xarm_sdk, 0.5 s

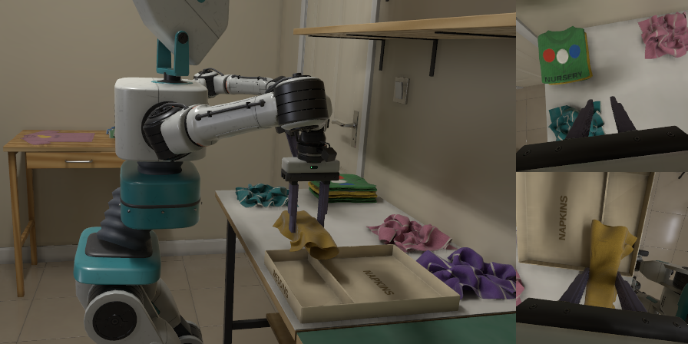R 378 -187 99, 1 1 -100, -100 1 -1, 58. L 505 259 150, 34 -1 -94, -1 -100 0, 40. Base. Camera -30 -1318 513, 23 94 -23, 97 -23 5
right.set_servo_cartesian([378.1, -187.3, 99.2, -179.7, 0.4, -90.7])
right.set_gripper_position(388)
left.set_servo_cartesian([505.1, 259.5, 150.0, 179.8, -19.8, -0.6])
left.set_gripper_position(267)
base.move(0.0, 0.0, 0.0)

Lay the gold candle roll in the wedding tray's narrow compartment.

right.set_servo_cartesian([357.8, -279.6, 91.3, -180.0, 0.0, -90.3])
right.set_gripper_position(322)
left.set_servo_cartesian([504.7, 259.7, 149.4, 179.9, -19.8, -0.6])
